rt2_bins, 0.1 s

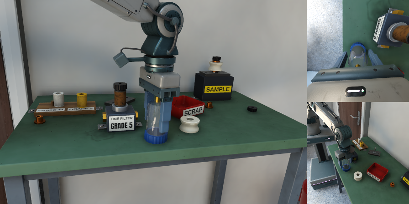R 678 223 48, 0 0 -100, -34 94 0, 66. Camera 605 -289 266, 12 94 -32, 99 -11 5

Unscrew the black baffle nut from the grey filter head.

0 128 128 134 128 128 115 101
